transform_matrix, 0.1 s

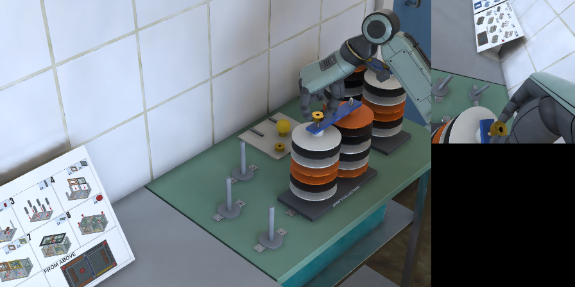R 469 188 269, 16 -8 -98, 45 89 0, 12, tips 19 34 149, 21 75 150, 8 53 76, -13 51 68. Base. Camera -613 1113 1213, 70 -41 -59, -53 -85 -3
matrix: -0.881 0.447 0.155 0.469 0.440 0.894 -0.079 0.188 -0.174 -0.002 -0.985 0.269; gripper: 0.012; thumb: 0.019 0.034 0.149; index: 0.021 0.075 0.150; middle: 0.008 0.053 0.076; ring: -0.013 0.051 0.068
base: 0.000 0.000 0.000

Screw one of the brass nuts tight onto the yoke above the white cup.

matrix: -0.881 0.447 0.156 0.469 0.440 0.894 -0.079 0.188 -0.175 -0.001 -0.985 0.267; gripper: 0.000; thumb: 0.021 0.047 0.145; index: 0.022 0.063 0.147
